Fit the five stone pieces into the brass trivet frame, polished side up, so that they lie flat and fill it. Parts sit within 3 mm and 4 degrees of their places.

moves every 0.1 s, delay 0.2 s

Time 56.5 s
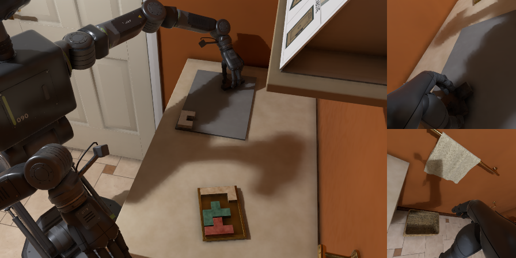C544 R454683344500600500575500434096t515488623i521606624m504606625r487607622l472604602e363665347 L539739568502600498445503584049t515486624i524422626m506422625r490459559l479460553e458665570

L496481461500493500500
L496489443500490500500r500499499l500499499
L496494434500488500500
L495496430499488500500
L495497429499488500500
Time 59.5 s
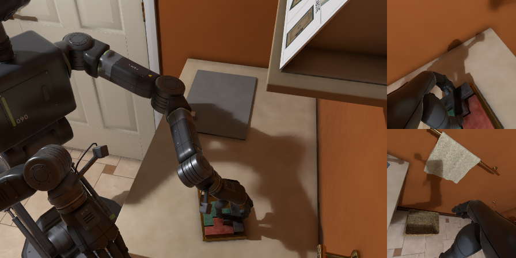C544 R454683344500600500575500434096t515488623i521606624m504606625r487607622l472604602e363665347 L527735398503600500400503493049t515486624i524422626m506422625r490458557l478459551e478683474

hold
hold
hold
L499498502
L499498503
hold
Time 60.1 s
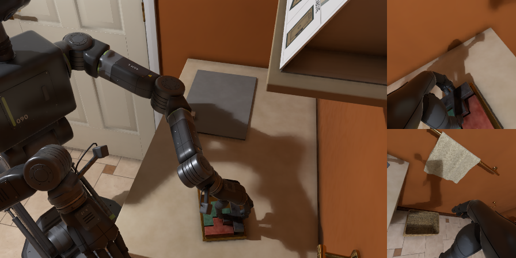C544 R454683343500600500575500434096t515488623i521606624m504606625r487607622l472604602e363665347 L527735398503600500400503493049t515486624i524422626m506422625r490458557l478459551e478683473

hold
hold
Lt503469493i498516497r499502503
hold
Lr500502503
Lr500502503
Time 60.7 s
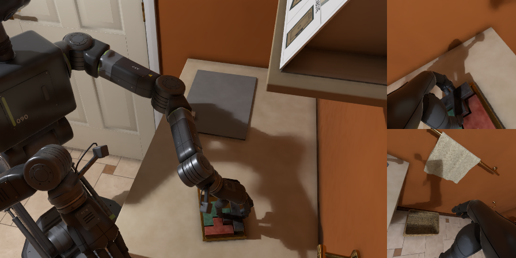C544 R454683344500600500575500434096t515488623i521606624m504606625r487607622l472604602e363665347 L527735399503600500400503493049t515486624i524422625m506422625r490458557l478459551e478683474

Lr500502503
Lr500502502
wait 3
L500500501
L500502501501501499500
L500504501
